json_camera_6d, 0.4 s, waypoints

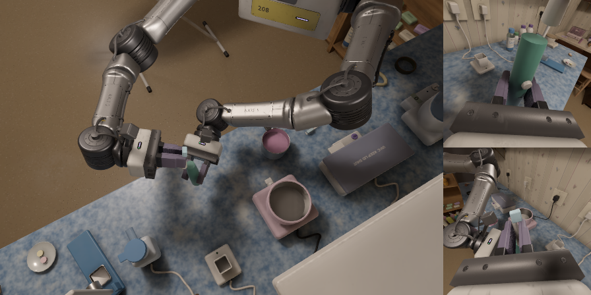R -88 21 621, 99 12 8, -5 82 -57, 10. L -73 77 735, -30 94 -18, -95 -28 14, 28. Base. Camera 851, -2 -38 -92
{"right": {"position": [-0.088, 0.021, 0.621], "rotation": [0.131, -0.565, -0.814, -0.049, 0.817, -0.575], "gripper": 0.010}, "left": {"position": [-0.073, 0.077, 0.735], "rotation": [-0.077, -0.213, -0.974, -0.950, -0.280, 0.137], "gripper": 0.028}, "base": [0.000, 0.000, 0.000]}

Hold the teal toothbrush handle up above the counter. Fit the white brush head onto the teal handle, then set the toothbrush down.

{"right": {"position": [-0.081, 0.020, 0.619], "rotation": [-0.028, -0.401, -0.916, -0.081, 0.914, -0.398], "gripper": 0.007}, "left": {"position": [-0.075, 0.073, 0.730], "rotation": [-0.084, -0.225, -0.971, -0.925, -0.344, 0.159], "gripper": 0.000}, "base": [0.000, 0.000, 0.000]}
